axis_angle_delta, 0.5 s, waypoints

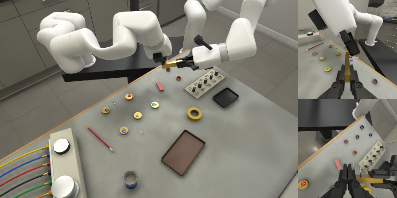R 420 81 178, -39 31 -87, 16 95 26, 2. L 449 163 168, -15 -93 -34, -99 16 0, 11. Camera 1107 -63 757, -63 8 -77, 12 99 0

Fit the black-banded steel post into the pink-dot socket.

right position: 0.4 -0.2 0.0; rotation: -0.06 -0.96 -0.27 0.3; gripper: 0.0
left position: -0.2 -0.1 0.0; rotation: -0.07 0.20 -0.98 0.7; gripper: 0.0
